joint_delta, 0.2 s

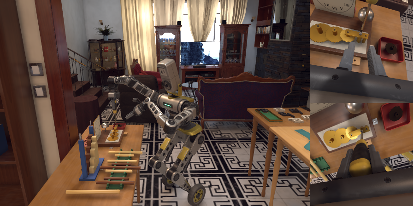R joints 130 18 -118 58 -51 100 80, 521 -158 1020, 1 0 -100, -73 -69 -1, 29. L joints 80 15 -66 116 -136 81 54, 446 -95 938, 63 -53 -57, -64 -77 0, 26. Torso joints 233. Base. Camera 1307 1345 1553, -59 -75 -29, -78 62 -2

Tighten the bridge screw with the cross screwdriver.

R481509542499469516221490 L499500499500499500500500 B500500500
